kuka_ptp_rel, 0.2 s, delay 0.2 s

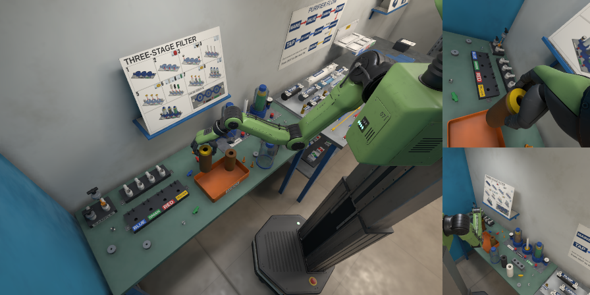R joints 20 3 98 -81 4, 582 -179 254, 0 0 -100, 100 -8 0, 48, tips 15 14 124, 24 77 125, 6 78 126, -11 43 56. Torso joints 936. Base. Camera 556 424 1010, -4 -64 -77, -100 3 3

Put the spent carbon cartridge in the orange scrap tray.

PTP_REL {A1 -1.67, A2 -0.02, A3 -6.05, A4 7.72, A5 0.07}
GRIP(33.8)
